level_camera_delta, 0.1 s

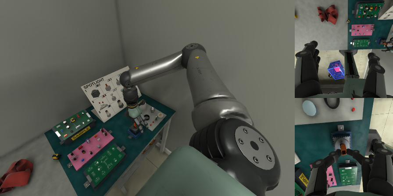R -76 566 419, 4 100 -3, 77 -5 -64, 9, tips 0 -14 144, 23 78 145, 0 12 146, -23 78 145. L -481 176 159, 0 100 0, 72 0 69, 126, tips 0 76 145, 23 -74 147, 0 -74 147, -23 -74 147. Base. Head -44 41. Camera 679, 0 65 76, 100 0 0

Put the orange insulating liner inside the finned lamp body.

R499502500500500499491t500508497i500500500m500487495r500500500 L500500500500500500500
